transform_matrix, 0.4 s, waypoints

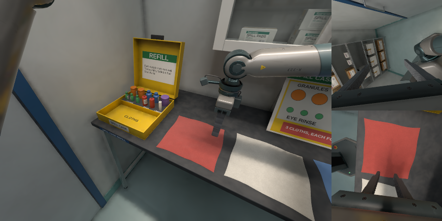R 529 -224 98, 0 0 -100, 87 -50 0, 51. L 51 293 628, -64 24 -73, 63 -39 -67, 128. Base. Head -2 36. Camera 144 -2 478, 81 -3 -59, -4 -100 0
right matrix: 0.499 0.867 -0.002 0.529 0.867 -0.499 -0.001 -0.224 -0.002 -0.001 -1.000 0.098; gripper: 0.051
left matrix: 0.450 0.628 -0.635 0.051 0.888 -0.392 0.241 0.293 -0.097 -0.673 -0.734 0.628; gripper: 0.128
base: 0.000 0.000 0.000
head: -0.036 0.629

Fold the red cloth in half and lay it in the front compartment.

right matrix: 0.499 0.867 0.000 0.527 0.867 -0.499 0.001 -0.227 0.001 -0.001 -1.000 0.098
left matrix: 0.450 0.629 -0.634 0.048 0.888 -0.390 0.243 0.289 -0.094 -0.672 -0.734 0.628
base: -0.001 -0.001 -0.001
